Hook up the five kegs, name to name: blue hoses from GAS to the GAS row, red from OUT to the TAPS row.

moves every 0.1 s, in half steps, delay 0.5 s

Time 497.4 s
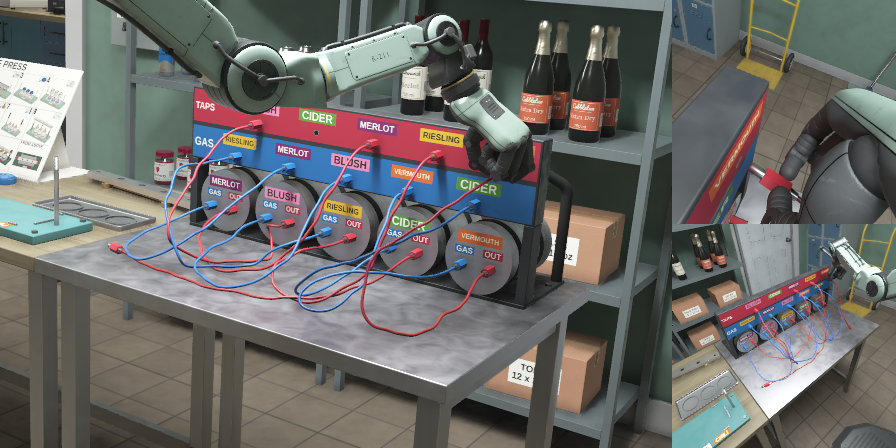C515 R574587646507594534582514445002t524539630i524568631m508554575r487552567e470544593

Rt502509496i502491495
Rt502510495i502489494
R503502510t503512494i503488493
Rt503513494i503487492
Rt504514493i503485491
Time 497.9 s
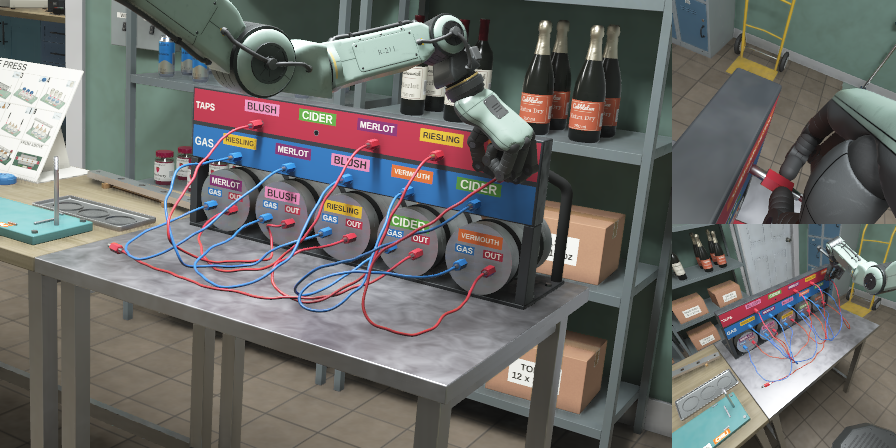C515 R576587648507595532581513443002t522540629i524568631m508554575r487552567e473538597

Rt503514494
hold
hold
hold
R498500502
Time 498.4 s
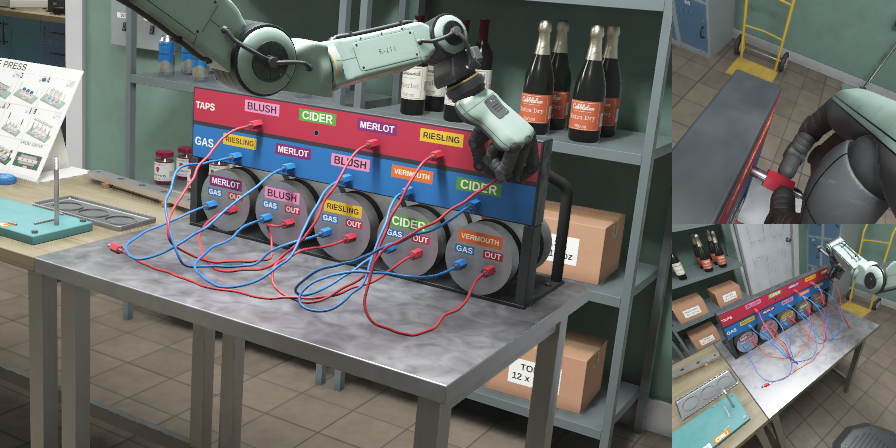C515 R576587648507595532581513443001t522540629i526568631m508554575r487552567e473538597

R492500495
R492502493
Rt502511495i502489494
R500498498500500502500t501507497i501493496
hold
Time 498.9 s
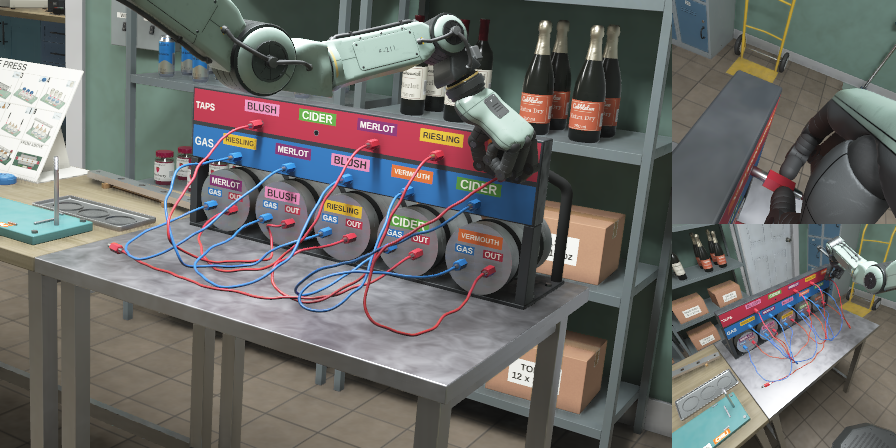C515 R576587648507594532581513443001t522540629i524568631m508554575r487552567e473538597

R500500500
hold
hold
hold
hold
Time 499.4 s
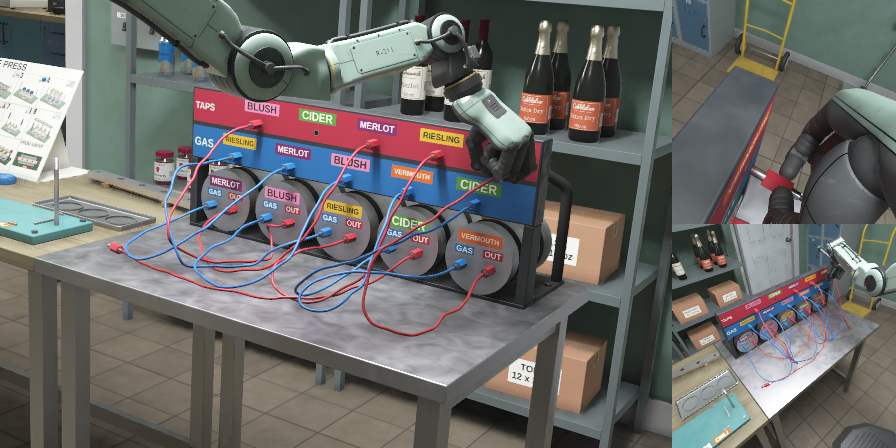C515 R575587648506595532581514443002t523540629i524568631m508554575r487552567e472540596

hold
hold
hold
hold
hold
R500496500502496498500
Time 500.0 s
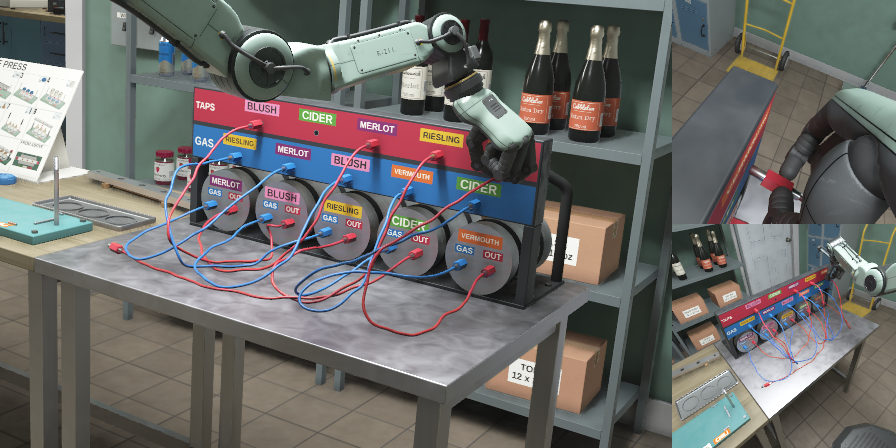C515 R575587647506595532581514443002t523540629i524568631m508554575r487552567e473540596

R500492498502492498500
R498492498502488498500
R500492498504488498500
R502492500504492498500
R506494506502494498500
R505498510
R505500510
R506498506
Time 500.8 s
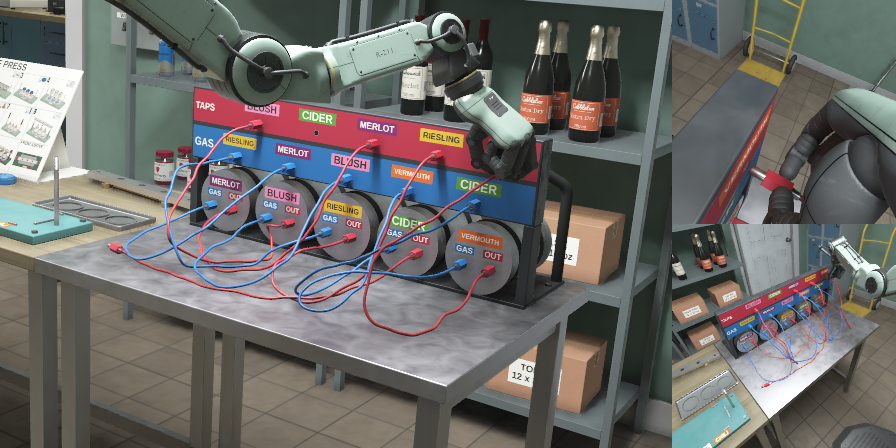C515 R575586647505594533584514448002t523540629i524568631m508554575r487552567e472542594

R502498502
Rt501508496i502491495
Rt501509496
hold
Rt501511495i502489494
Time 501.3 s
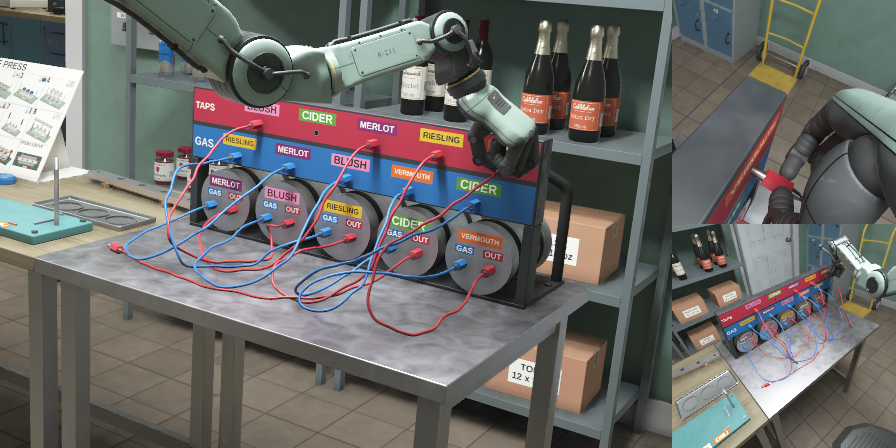C515 R576585649505593535587514453002t523540629i524568631m508554575r487552567e472541594

Rt502513493i503486492m500500501
R500498504502502500500t502516492i503484490
R500496504502504498500t502516492i501483489
R500490506502506496500i499482488
R500492504504506498500
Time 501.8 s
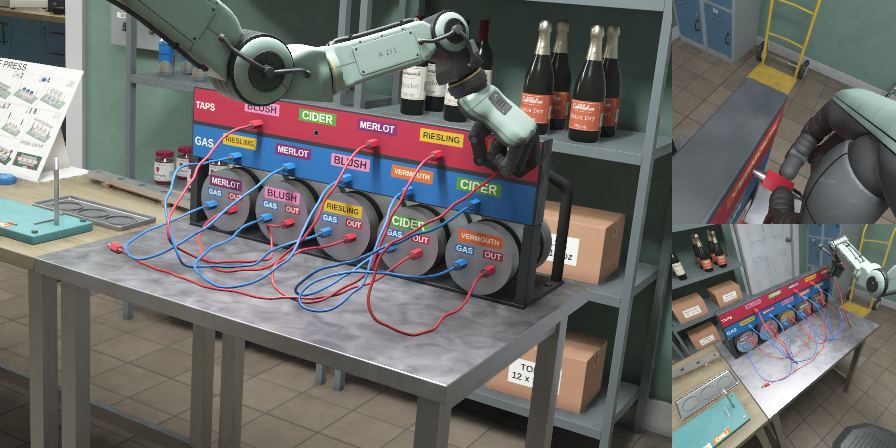C515 R576585649505593535587514452002t523540629i525568631m508554575r487552567e473541594

R502492504504506498500
R502492504504506496500
R504490506504506496500
R505490508504504496500
R507490513506502496500
